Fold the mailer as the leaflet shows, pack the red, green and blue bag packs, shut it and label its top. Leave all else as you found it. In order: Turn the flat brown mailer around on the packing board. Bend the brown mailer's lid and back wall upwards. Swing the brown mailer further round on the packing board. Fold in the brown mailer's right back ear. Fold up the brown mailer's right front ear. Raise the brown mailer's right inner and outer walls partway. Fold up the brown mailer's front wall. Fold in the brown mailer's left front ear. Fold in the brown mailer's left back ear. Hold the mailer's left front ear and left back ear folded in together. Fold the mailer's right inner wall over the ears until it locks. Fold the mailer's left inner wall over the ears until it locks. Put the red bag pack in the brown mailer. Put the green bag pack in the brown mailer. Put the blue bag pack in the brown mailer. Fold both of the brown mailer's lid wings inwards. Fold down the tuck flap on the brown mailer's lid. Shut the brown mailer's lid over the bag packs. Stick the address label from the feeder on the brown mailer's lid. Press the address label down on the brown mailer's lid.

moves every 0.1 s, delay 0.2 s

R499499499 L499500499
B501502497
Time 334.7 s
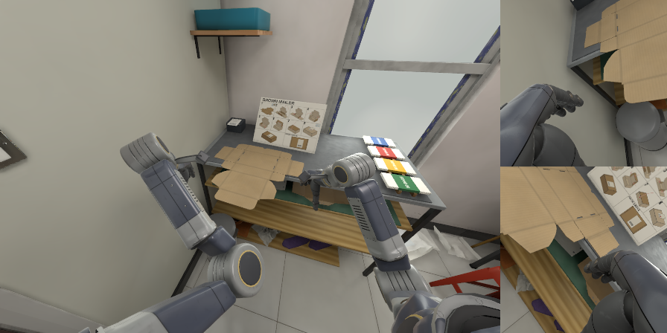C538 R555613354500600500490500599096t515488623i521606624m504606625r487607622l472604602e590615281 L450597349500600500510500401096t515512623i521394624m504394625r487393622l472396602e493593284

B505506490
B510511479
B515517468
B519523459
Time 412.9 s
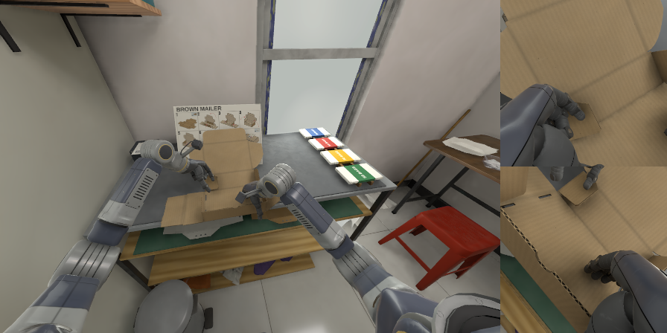C538 R503625351500600496450504587096t516492623i521606624m504605626r488607622l472603603e571615295 L464615371545587481499479402041t515493625i515416626m506456574r490460566l479461560e412599290

Li500497500
Li500494500
Li500493500
Rm500502501 Li500492500
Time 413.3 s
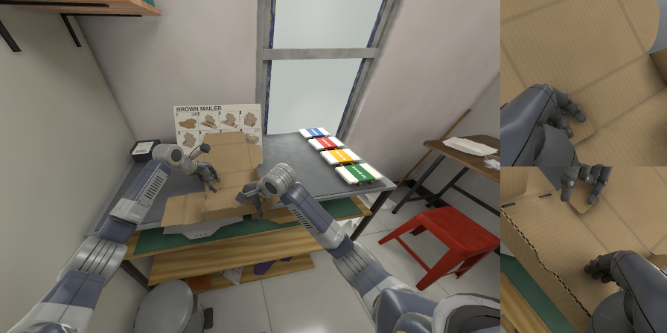C538 R503625351501600495450504587096t516492623i521606624m504605625r488607622l472603603e571615295 L466618374545587482499480402039t515492625i515419625m506456574r490460566l479461560e414599291

Li500491499
L500501499t500501500i500488499
L501491494t500510500i500478499
Rm501503501 L501478487t500514500i501475499
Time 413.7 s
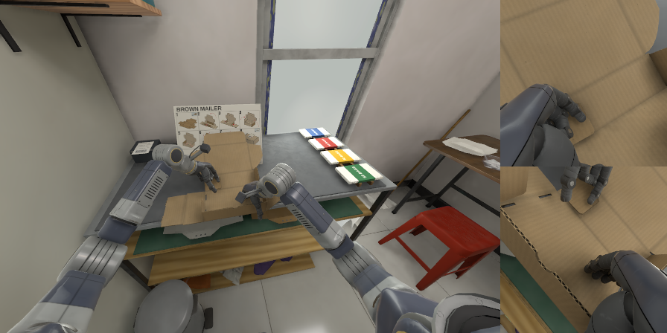C538 R503625351500600495450504587096t516492623i521606624m504605625r488607622l472603603e571615295 L466618374545587482500480402040t515492625i515419625m506456574r490460566l479461560e414599291

L499465479i501480497
L497459474499500499500i501488496
Rm500504501 L493468482498497494500i499501501
L490482495497493487500i499508503e493502493
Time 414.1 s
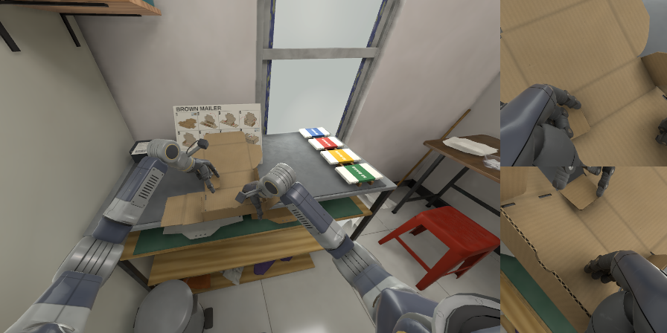C538 R503625350500600496450504587096t516492623i521606624m504605625r488607622l472603603e570615295 L466607367545587482500480402067t515506625i516392623m506456574r490460566l479461560e410597290

L488496505496491484500i499510504
L489502510496491483500
Rm500504501 L490505512496491483500
L490506512496491483500
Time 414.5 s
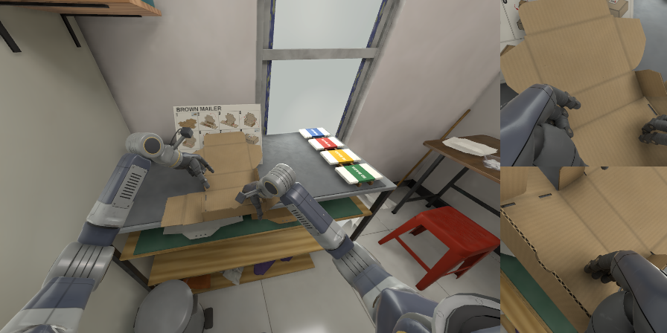C538 R503625351501600495451504587096t516492623i521606624m504606625r488607622l472603603e571615295 L463601366563576484506475403064t515506625i515398625m506456574r490460566l479461560e409600287

L490507512497491483500
Rm500505501 L491506512497491484500
L491506512496491484500
L491507512496491484500
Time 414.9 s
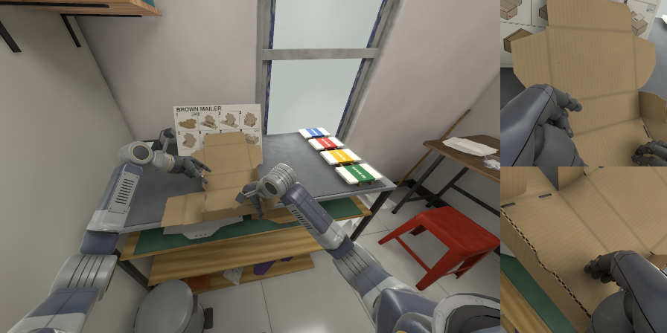C538 R503625351500600496450504587096t516492623i521606624m504606626r488607622l472603603e571615295 L459602371582557490511468406063t515506625i515400625m506456574r490460566l479461560e411606284

L493506511497492486500
Rm500505500 L494505508498493489500
L497503504499496493500
L499501502
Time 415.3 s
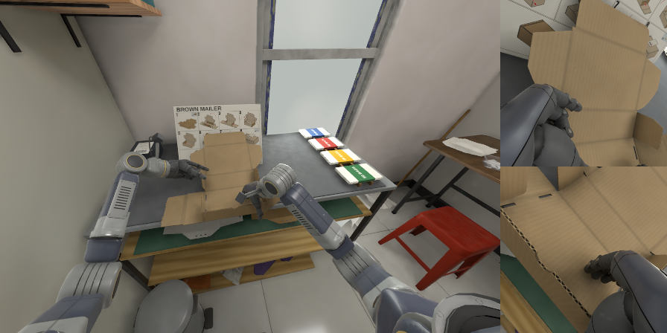C538 R503625351500600496450504587096t516492623i521606624m504605626r488607622l472603603e571615295 L456604377594535500515459410063t515506625i515400625m506456574r490460566l479461560e413610282

Rm501506499
hold
hold
hold
Rm500506501
